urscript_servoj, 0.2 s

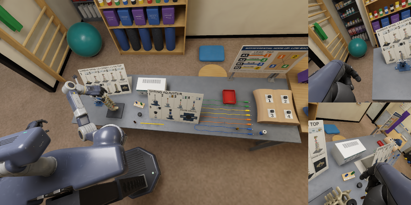R joints -49 59 45 60 -78 -106 89, 541 -86 329, 2 0 -100, 1 -100 0, 52, tips 15 1 125, 15 93 127, 6 44 75, -10 40 66, -21 39 59. L joints 105 73 -101 116 73 -39 15, 423 333 343, 17 -26 -95, -98 0 -17, 30, tips 15 -16 124, 15 -78 125, 7 -43 74, -10 -40 66, -21 -39 59. Torso joints 747. Base. Camera -120 -439 1305, 42 0 -91, -30 -94 -14
servoj([-0.8556, 1.0362, 0.7893, 1.0396, -1.3561, -1.8576, 1.5460]) # right
rq_move(116) # right
set_thumb([0.015, 0.001, 0.125]) # right
set_index([0.015, 0.093, 0.127]) # right
set_middle([0.006, 0.044, 0.075]) # right
set_ring([-0.010, 0.040, 0.066]) # right
set_little([-0.021, 0.039, 0.059]) # right
servoj([1.8347, 1.2703, -1.7662, 2.0189, 1.2824, -0.6751, 0.2552]) # left
rq_move(175) # left
set_thumb([0.015, -0.016, 0.124]) # left
set_index([0.015, -0.078, 0.125]) # left
set_middle([0.007, -0.043, 0.074]) # left
set_ring([-0.010, -0.040, 0.066]) # left
set_little([-0.021, -0.039, 0.059]) # left
set_torso([0.747])
set_base([0.000, 0.000, 0.0000])

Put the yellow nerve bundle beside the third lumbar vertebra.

servoj([-0.8854, 0.8994, 0.7861, 1.3347, -1.2972, -1.7881, 1.3014]) # right
rq_move(144) # right
set_thumb([0.015, 0.011, 0.114]) # right
set_index([0.015, 0.087, 0.120]) # right
set_little([-0.021, 0.039, 0.058]) # right
servoj([1.8381, 1.2709, -1.7664, 2.0234, 1.2811, -0.6755, 0.2565]) # left
rq_move(174) # left
set_thumb([0.016, -0.015, 0.124]) # left
set_base([0.000, 0.000, -0.0002])
